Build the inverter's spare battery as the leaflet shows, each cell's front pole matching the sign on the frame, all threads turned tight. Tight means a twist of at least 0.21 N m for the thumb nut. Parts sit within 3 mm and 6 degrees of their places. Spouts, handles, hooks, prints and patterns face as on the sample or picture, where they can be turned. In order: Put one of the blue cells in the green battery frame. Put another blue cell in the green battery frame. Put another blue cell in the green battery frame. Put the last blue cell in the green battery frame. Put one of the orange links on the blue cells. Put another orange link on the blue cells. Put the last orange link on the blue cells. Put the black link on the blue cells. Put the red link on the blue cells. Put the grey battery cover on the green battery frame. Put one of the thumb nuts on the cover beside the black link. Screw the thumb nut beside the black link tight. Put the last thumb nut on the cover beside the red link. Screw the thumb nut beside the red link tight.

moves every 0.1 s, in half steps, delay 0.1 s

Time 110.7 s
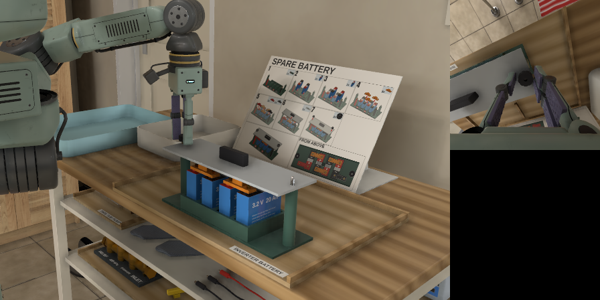C518 R480573519500600500457500590034e394534534

R500500500500390500500e494484491
R502500501500390500500e497496498
R502500501500390500500e497500500
R500500500500390500500e498498499
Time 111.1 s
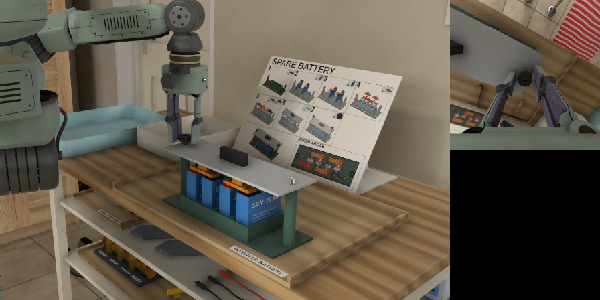C518 R480573519500600500404500528034e392528531

R500500500500390500500e498500499
R500500500500390500500e500506503
R500500500500390500500e498498499
R500500500500390500500e498494496
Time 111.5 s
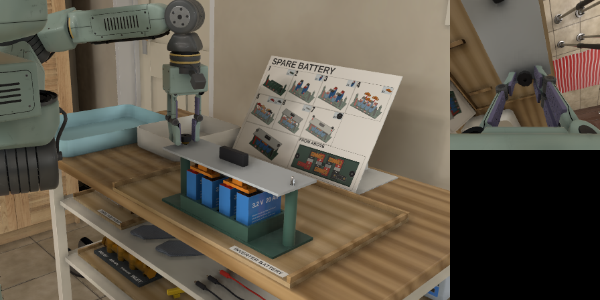C518 R480573519500600500414500448034e392528531

R498500499500390500500e497502500
R500500500500388500500e501508506
R500500500500390500500e501496498
R500500500500390500500e500496497
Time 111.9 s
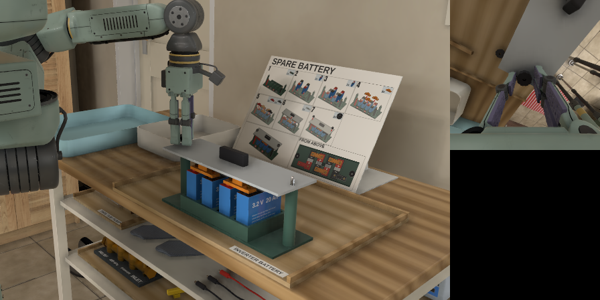C518 R480573519500600500481500402034e392528531

R500500500502390501500e502502501
R500500500500388500500e502502501
R500500500500386500500e500500500
R500498500500388500500e502506504
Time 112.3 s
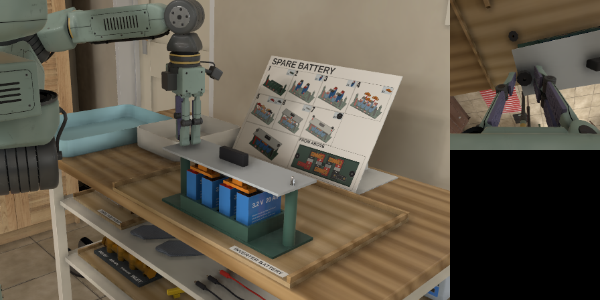C518 R480573519500600500567500426034e392528531

R500500500500388500500e501498498
R500500500500390500500e498494496
R500500500500388500500e502502501
R500500500500392500487e502502501
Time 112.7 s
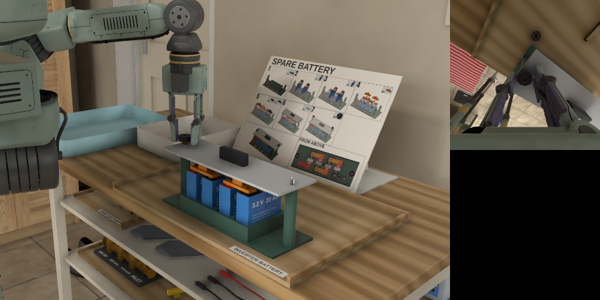C518 R480573519500600500599500489034e392528531

R500500500500424500500e500496497
R500500500500460500500
R500500500500484500500
hold
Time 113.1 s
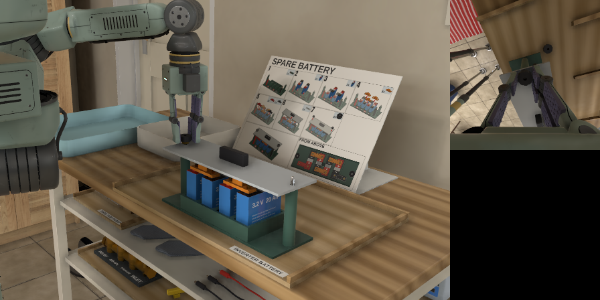C518 R480573519500600500589500545027e392527531

R500500500500500500492
hold
R500500500500508500500
R500500500500546500500
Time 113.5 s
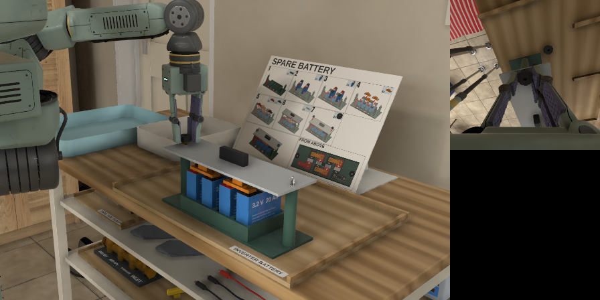C518 R480573519500600500588500547026e392527530

R500500500500586500500
R500500500500606500500
R500500500500606500500e513538519
R500500500500606500500e506518509
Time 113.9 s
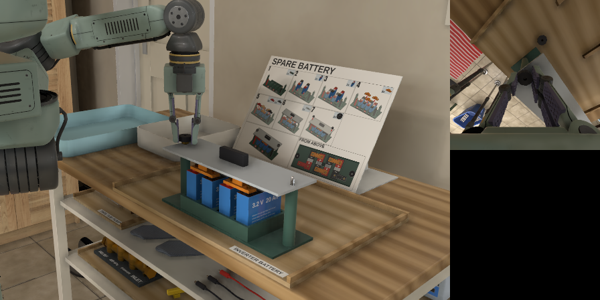C518 R480573519500600500600500495026e394534535

R500500500500606500500e502502501
R500500500500608500500e501496498
R501500498500608500500e503504502
R501500498500608500500e502500501
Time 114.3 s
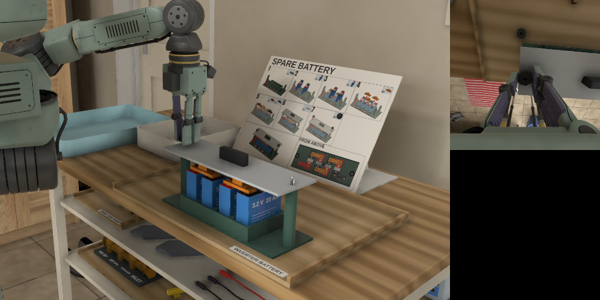C518 R480573519500600500566500425026e394536536

R501500498500610500500e500492497
R501500498500608500500e500500500
R501500498500608500500e503500500
R501500498500608500500e503504502
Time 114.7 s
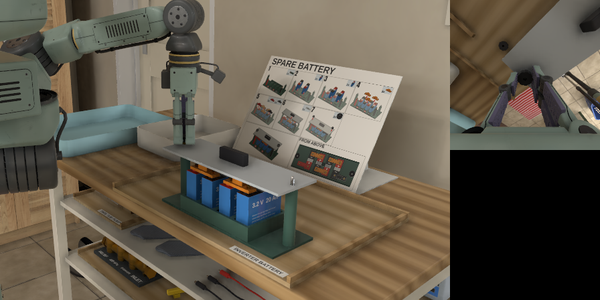C518 R480573519500600500490500401026e395537536

R501500498500608500500e502502501
R501500498500610500500e500492497
R502500497500610500500e503498500
R502500497500608500500e502502501
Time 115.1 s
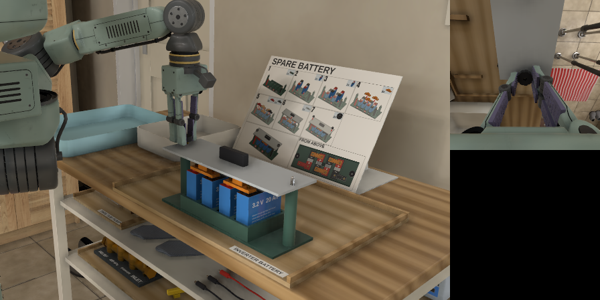C518 R480573519500600500421500439026e395536536

R500500497500610500500e500500500
R500500497500610500500e500500500
R500500497499608502500e500498500
R500500497499610502500e501496498
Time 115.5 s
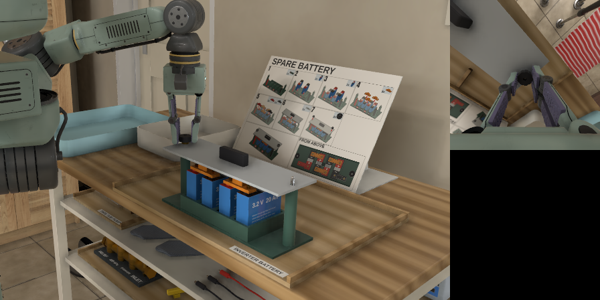C518 R480573519500600500401500515026e395537536

R500500497499610502500e503504502
R500500497499610502500e500500500
R500500497500610500500e505512506
R500500497500610500500e505514506
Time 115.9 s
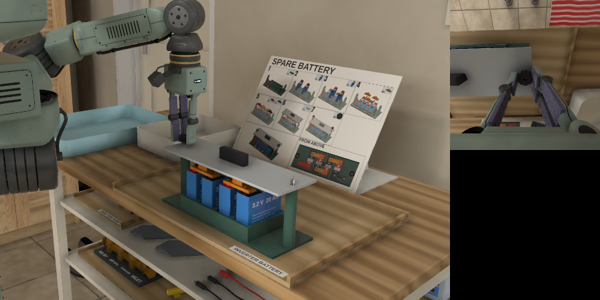C518 R480573519500600500443500582026e395537536

R498500499499602502500e505512506
R498500499500562500500
R498500499500524500500
hold
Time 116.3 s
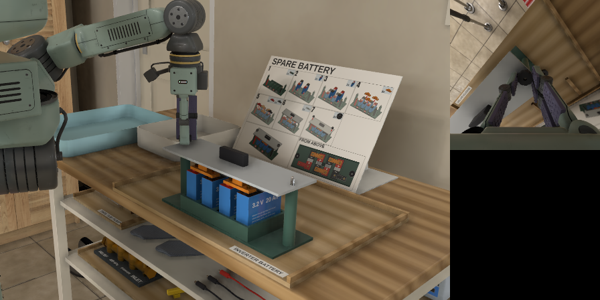C518 R480573519500600500507500600026e396540537

hold
R498500499500474500510
R498500499500448500508
R498500499499420502500e483454479
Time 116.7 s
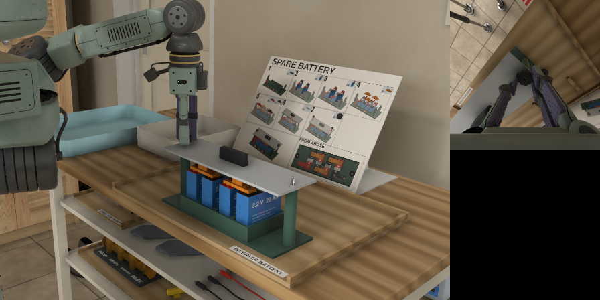C518 R480573519500600500502500600026e396539537

R500498500499398502500
R500500500500388500500
R500500500500392500500e489474485
R500500500500392500500e498494496
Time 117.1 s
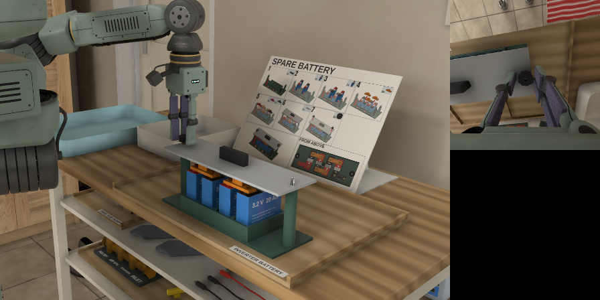C518 R480573519500600500437500577034e392529532

R500500500500388500500e500500500
R500500500500390500500e500500500
R499500502500390500500e502508504
R499500502500388500500e498498499
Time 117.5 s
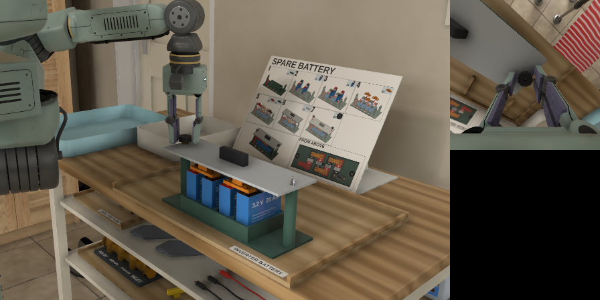C518 R480573518500600500400500507034e392528531

R500500500500388500500e498494496
R501500498500388500500e502502501
R500500500500388500500e502508504
R500500500500388500500e502502501
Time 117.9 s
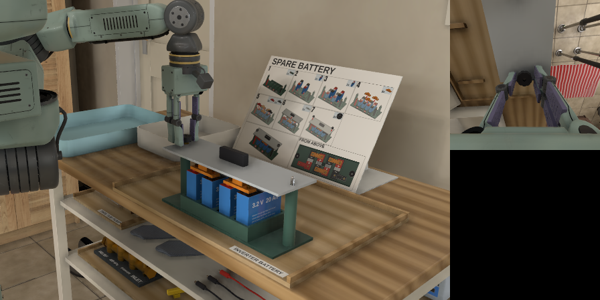C518 R480573519500600500428500430034e392528531

R500500500500388500500e500500500
R500500500500392500500e500500500
R500500500500388500500e501498498
R500500500500388500500e501498498
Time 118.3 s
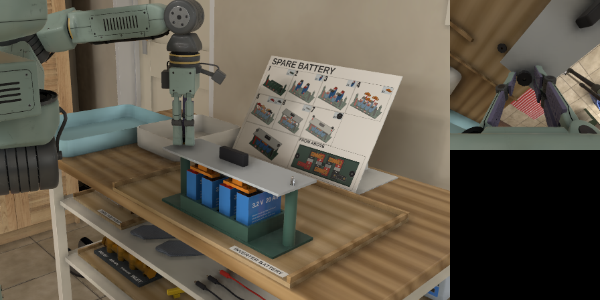C518 R480573519500600500503500400034e392528531

R500500500500388500500e503504502
R500500500500388500500e501496498
R500500500500388500500e500494497
R500500500500388500500e502502501
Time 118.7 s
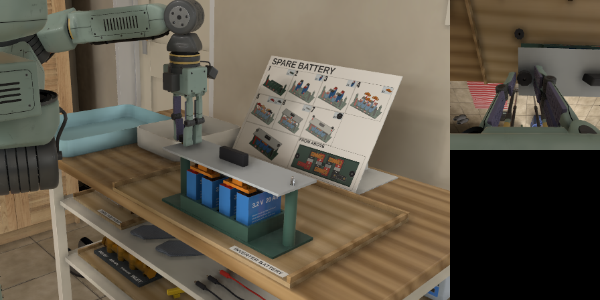C518 R480573519500600500576500435034e392528531

R500500500500388500500e502508504
R500500500500388500500e502504501
R500500500500396500487e502502501
R500500500500424500500
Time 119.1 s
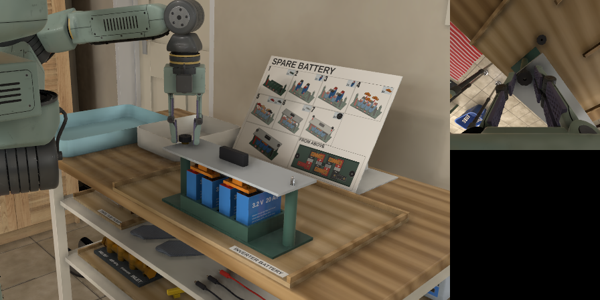C518 R480574519500600500599500514034e392528531

R500500500500454500500e499490494
R500500500500480500500
R500500500
hold
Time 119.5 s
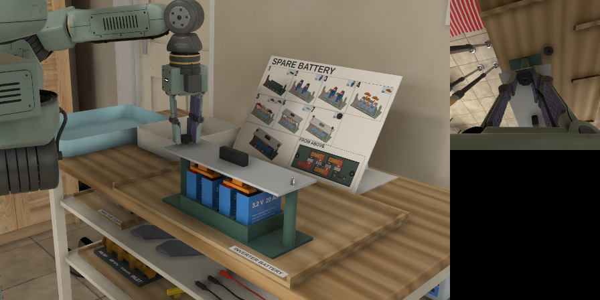C518 R480574519500600500586500551026e392527531

R500500500500502500492
hold
hold
R500500500500546500500
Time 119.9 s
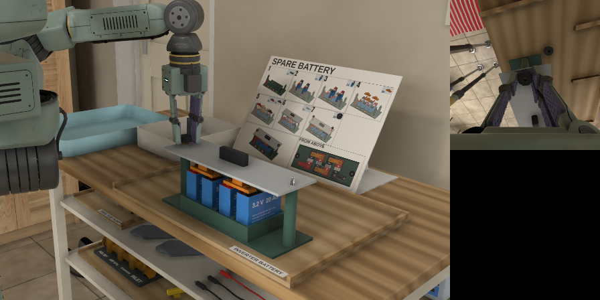C518 R480574519500600500586500550026e392527531

R500500500500590500500
R500500500500608500500
R500500500500608500500e513530516
R500500500500610500500e507514507
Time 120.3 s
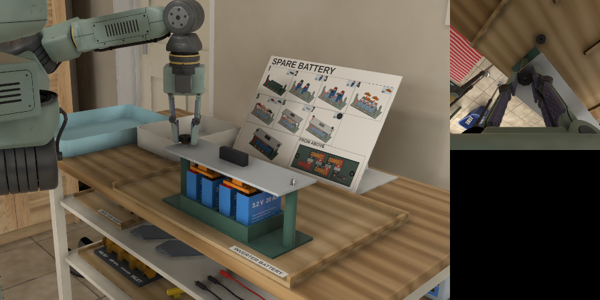C518 R480574519500600500599500489026e394535535

R500500500500608500500e505508503
R500500500500610500500e503500500
R501500498500610500500e501496498
R501500498500610500504e501496498
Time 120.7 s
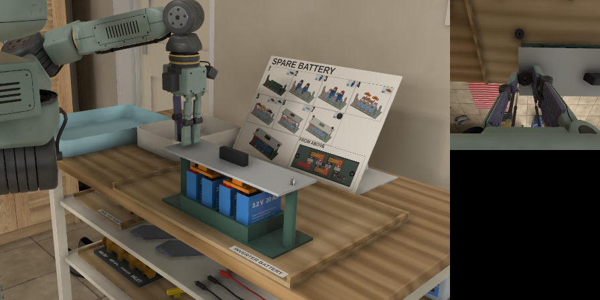C518 R480574519500600500560500420026e395537536

R501500498500608500500e501496498
R501500498500610500500e505506503
R501500498500608500500e503502502
R501500498500610500500e500492497
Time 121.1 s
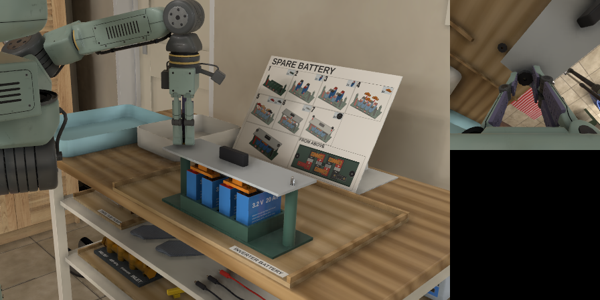C518 R480574519500600500483500402026e395537536

R501500498500610500500e503500500
R501500498500612500500e501498498
R501500498500610500500e503502502
R500500497500610500500e502502501
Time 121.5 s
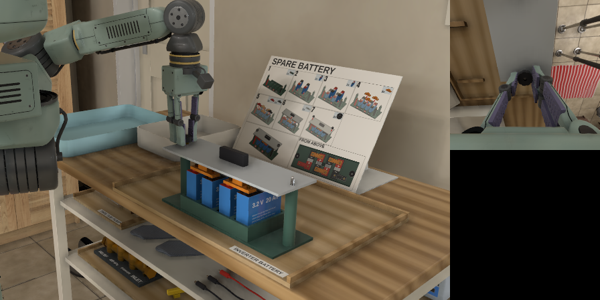C518 R480574519500600500416500446026e395537536

R500500497500610500500e500494497
R500500497500610500500e500500500
R500500497500610500500e500500500
R500500497500610500500e498492496
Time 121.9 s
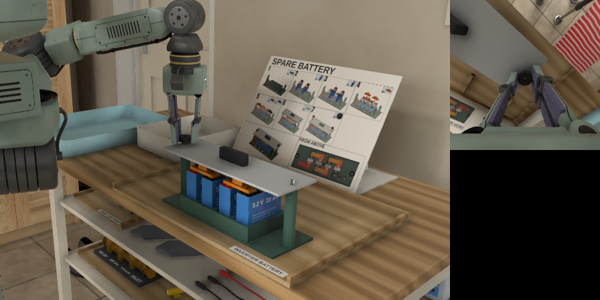C518 R480574519500600500403500524026e395537536

R500500497500612500500e498498499
R500500497500610500500e500504503
R500500497500610500500e508522510
R498500499500608500500e505514506
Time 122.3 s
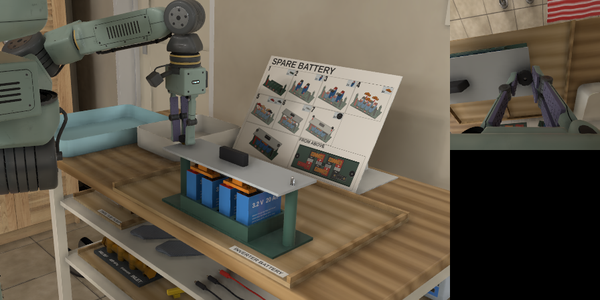C518 R480574519500600500452500588026e395537536

R498500499499602502500e505514506
R498500499500564500500
R498500499500524500500
hold
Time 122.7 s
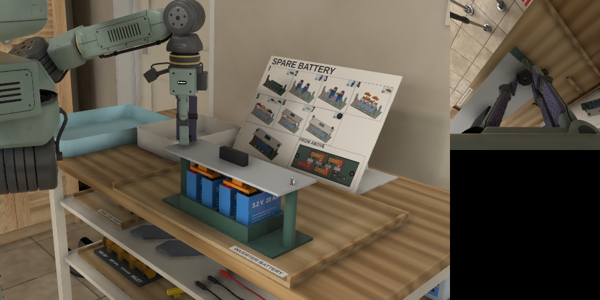C518 R480574519500600500509500600026e396541537

hold
R498500499499474502510
R498500499499444502508
R498498499500414500500e482452477
